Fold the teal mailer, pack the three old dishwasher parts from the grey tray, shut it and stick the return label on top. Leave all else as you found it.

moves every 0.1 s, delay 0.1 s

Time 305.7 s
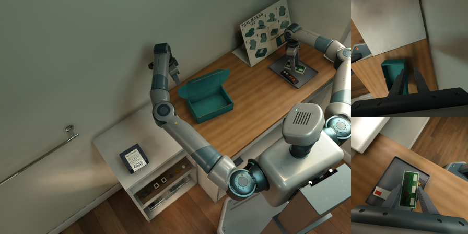C556 R655839556529595489461501408055e689766497 L476804512519598508455501589030e466754422

R426478468499443500500e482483506
R428483466499443500500e482488506
R432489465499442500500e482491506
R435494463499442500500e485495505
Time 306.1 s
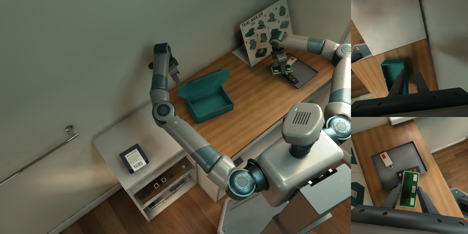C556 R631833547530595508525500403055e685761499 L476804512519598508455501589030e466753422

R436497463499442500500e484494505
R436498463499442500500
R434498461499442500500
R432498460499442500500
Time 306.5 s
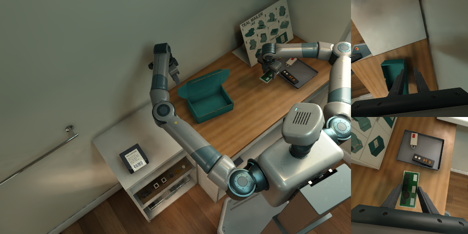C556 R610833535520595525579500439055e680760501 L476804512519598508455501589030e466753422

R430498458499443501500
R427498458499443501500
R423498457500447501500e460496508
R419498459500452501500
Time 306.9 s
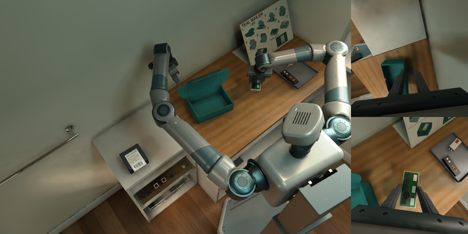C556 R587832523501595531600500498055e670759503 L476804512519598508455501589030e466754422

R415500462500465500500
R412502466500477500500
R410503469500487501490
R409504471500492501500
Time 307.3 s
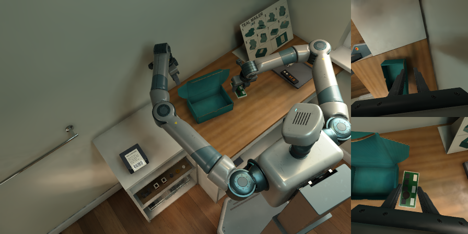C556 R558833512492595529595499530055e647759506 L476804512519598508455501589030e466754422

R410503472500494501500
R410504472500495501500
R411505473501496501500
R415510474501496501500
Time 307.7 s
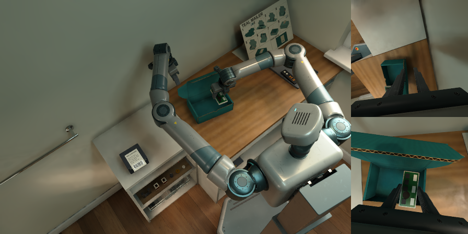C556 R529835504490595528593499536055e618761502 L476804512519598508455501589030e466754422

R433527480
R454544487
R477554494
R491554498
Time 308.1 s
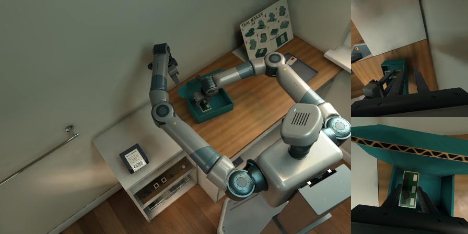C556 R510846499489595528592499539055e600769496 L476805512519598508455501589030e466754422

R499544500
R502532501500500501500
R502518500
hold
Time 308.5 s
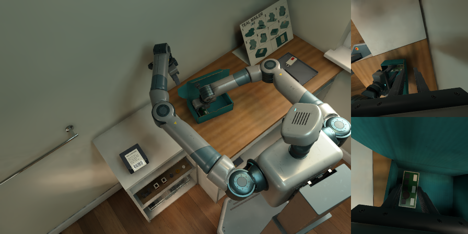C556 R509859499488595528592500539055e599776495 L476804512519598508455501589030e466754422

hold
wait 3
R502499500
R504500501
hold
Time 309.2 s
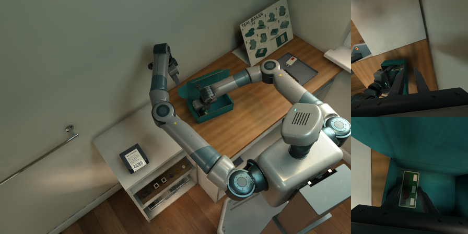C556 R509859499488595528592500539055e599777495 L476804512519598508455501589030e466754422

hold
hold
hold
R501500499500500500510
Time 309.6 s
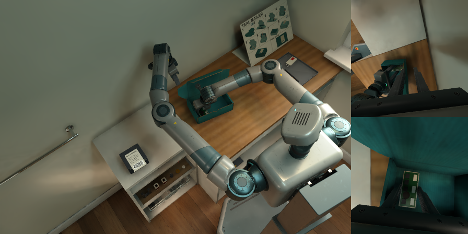C556 R510859500488595529592500539055e600777496 L476804512519598508455501589030e466754422

R501500499500500500509
hold
hold
R501495499
R502481498
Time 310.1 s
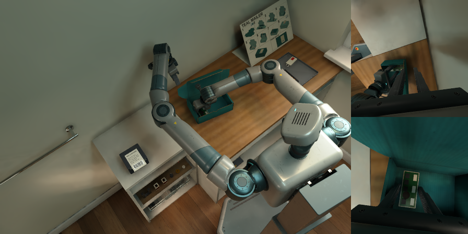C556 R510860500488595528592500539064e600777495 L476805512519598508455501589030e466754422

R502464497
R503444496
R509434497
R528438503
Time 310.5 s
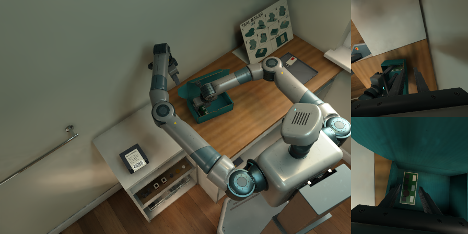C556 R510848499488595529592500539064e601768496 L476805512519598508455501589030e466754422

R551451511500501500500
R573470520500502500500e568478523
R587485525
R594494528499502499500
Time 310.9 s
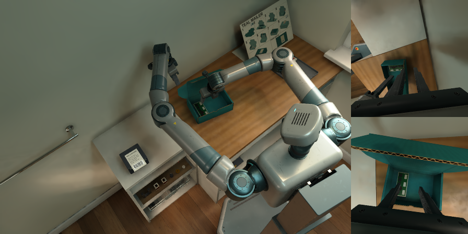C556 R522834501488595529592500538064e614760501 L476804512519598508455501589030e466754422

R596498529499503499500
R597499529
R596500530500504499500
R594500534500507499500e592504495
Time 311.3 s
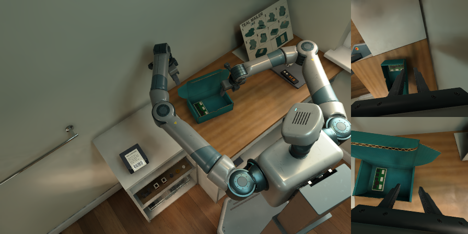C556 R556832511488595529593501536064e652759506 L476804512519598508455501589030e466753422

R591501540500512499500e585502489
R587501548499518499500
R583501554499523499500
R580500559500527499500
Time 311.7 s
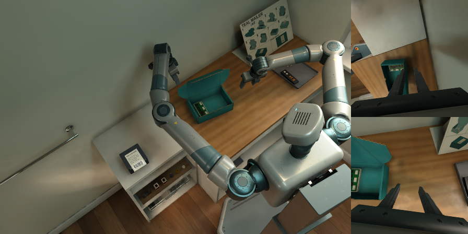C556 R586832525492595530597501523064e678760501 L476804512519598508455501589030e466754422

R578501560500529499500e543505486
R578501560500531499500e536505487
R578501560501532499500e528504489
R579501561501533499500e521503491
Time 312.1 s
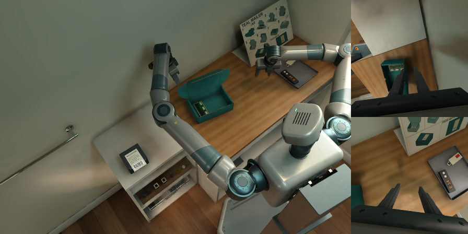C556 R611833544503595530600500490064e691761496 L476804512519598508455501589030e466753422

R579500561501533499500
R578499561501533499500
R577500560501532499500
R575503558501530499500
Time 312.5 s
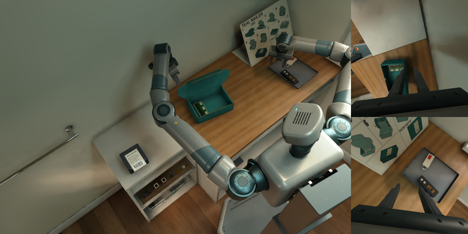C556 R637833564514595526589500455064e696763494 L476804512519598508455501589030e466754422

R570508554501527499500
R555516542502521499500
R538522528502513499500
R520517515502507499500
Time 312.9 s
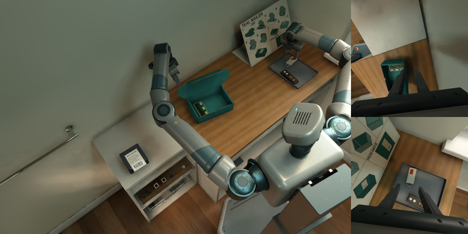C556 R659837580521596521573499431064e693766495 L476804512519598508455501589030e466754422

hold
hold
hold
hold
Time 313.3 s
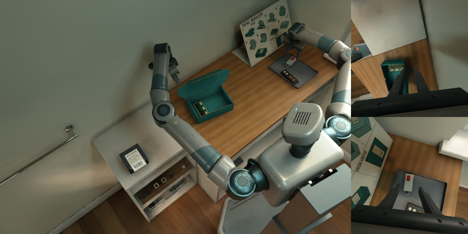C556 R663841583522595521570500428064e693767496 L476804512519598508455501589030e466753422

hold
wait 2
R497498498
hold
hold
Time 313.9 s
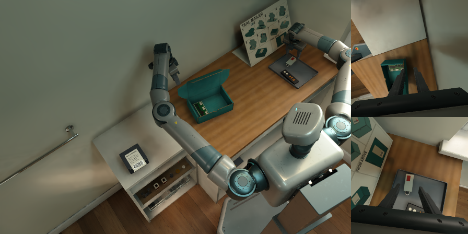C556 R662841583522595522570500429064e693767496 L476804512519598508455501589030e466754422

hold
hold
R502511501500500500487
R505525505
R509538508
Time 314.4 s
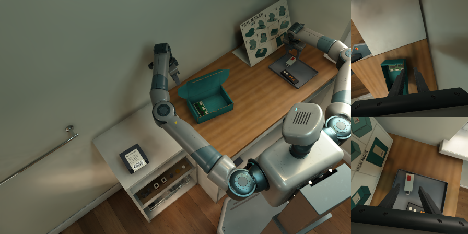C556 R662842583522595522570500429051e692769496 L476804512519598508455501589030e466753422

R510542509
R509538508e487516504
R507529505
R504517502
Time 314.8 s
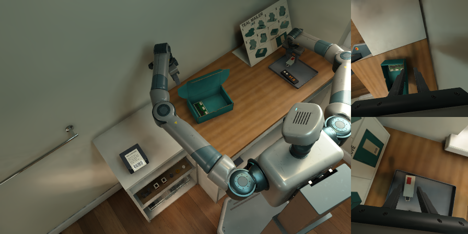C556 R665856586522595521570499428051e689774498 L477804512519598508455501589030e466753422

R501508500
hold
hold
hold
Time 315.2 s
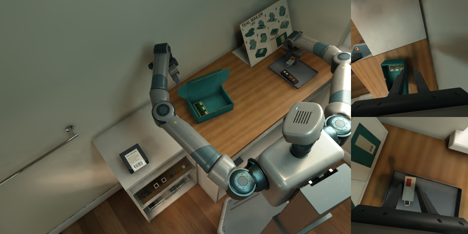C556 R666859587522595521570500428051e688775498 L476804512519598508455501589030e466753422

hold
R500498498500500500477
hold
hold
hold
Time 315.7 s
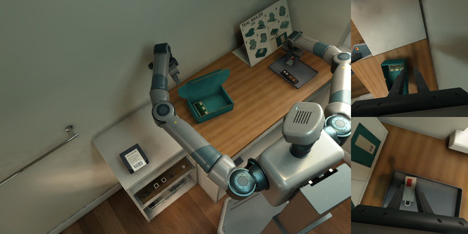C556 R666859587522595521570500428037e688775498 L476804512519598508455501589030e466753422

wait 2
R499490499
R499477499
R493462493500498500500
R482452484500494500500
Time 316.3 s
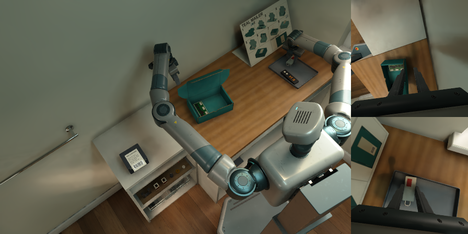C556 R666854587522595521570500429037e689772497 L476804512519598508455501589030e466753422

R466452470500489500500
R450458457500484500500
R438465447500480500500
R431470442499477500500
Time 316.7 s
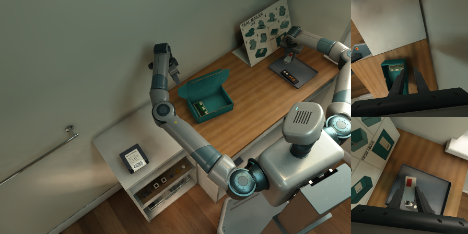C556 R652840576519595526580500441037e695766495 L476804512519598508455501589030e466753422

R429475439499475500500e497487501
R427480438499473500500e492487503
R426486437499471501500
R425492437499470500500
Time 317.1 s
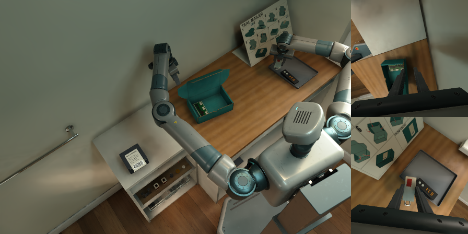C556 R628833557511595530594500466037e695762495 L476805512519598508455501589030e466753422

R424496437499469500500
R423497437499469500500
R423498437499469500500
R424498437499471500500e454496516
